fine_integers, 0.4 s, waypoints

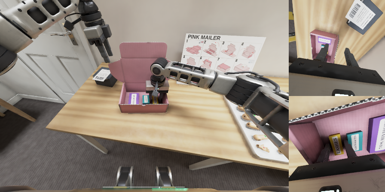R 472 -62 818, 0 0 -100, -2 100 0, 44. L 542 164 1037, 1 -13 -99, 100 2 0, 51. Base. Head 0 49. Camera 118 0 1246, 66 0 -75, 0 -100 0
47166,-6201,81782,330,-31395,9,4449,54210,16357,103670,21303,21713,-1349,5137,0,0,0,13,8491

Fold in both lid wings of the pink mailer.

47060,-6238,83907,346,-31412,-8,4331,54204,16354,103665,21298,21717,-1351,5137,3,3,3,15,8490
